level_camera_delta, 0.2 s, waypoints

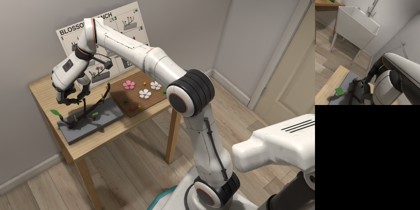R -278 827 660, 2 100 1, -83 2 -56, 0, tips 24 50 154, 27 77 157, 9 64 91, -14 60 82, -31 59 74. Base. Camera 997, 3 79 62, 100 -4 0

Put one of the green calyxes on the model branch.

R483519479498495501500t500504498i501496498m500500500r500500500l500500500 B500500500
